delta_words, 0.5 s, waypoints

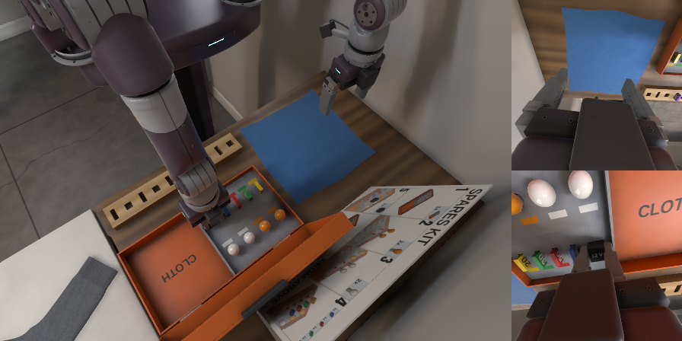R -103 666 234, 0 100 0, -80 0 -60, 27. L 202 519 467, 0 100 0, -87 0 -50, 94. Base. Camera 710, 0 88 48, 100 0 0

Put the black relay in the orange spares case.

R right 2 up 8 away 2 open 15 L right 7 down 13 away 9 ccw 11 close 42 B500500500
